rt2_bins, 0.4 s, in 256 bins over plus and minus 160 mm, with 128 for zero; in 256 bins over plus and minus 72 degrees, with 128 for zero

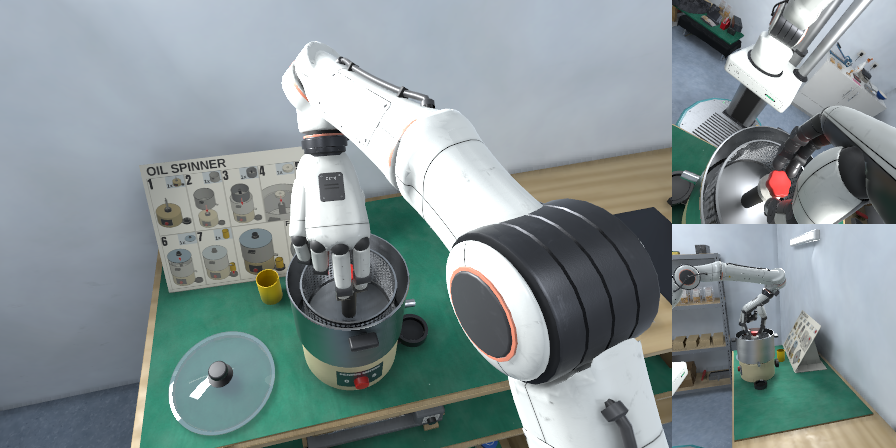R 554 198 270, 1 1 -100, -100 -3 -1, 39, tips 20 36 176, 34 97 178, 9 97 177, -14 58 87, -31 57 79. Base. Camera 147 224 789, 70 -2 -71, -7 -100 -4

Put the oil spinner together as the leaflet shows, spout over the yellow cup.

0 128 128 128 128 128 165 183 128 128 128 128 128 128 128 128 128 128 127 130 129 128 129 128 128 128
